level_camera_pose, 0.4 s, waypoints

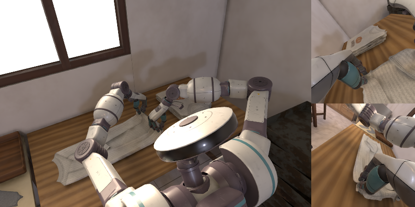R -17 898 991, 2 100 2, -93 3 -37, 0, tips 21 42 153, 31 59 154, 8 60 154. L -130 897 1171, 1 100 0, -76 1 -65, 1, tips 22 -45 153, 32 -67 155, 6 -66 154. Base. Camera 962, -2 58 81, 100 3 0
R496724498502600502407503463000t500500500i500500500m500500500 L467724543501600500424501435001t500500500i500500500m500500500 B500500500

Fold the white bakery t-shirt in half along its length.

R491715494504600503407505463000t505533487i497481490m499490494 L463715539502600501424502436000t503467485i496521490m501510495
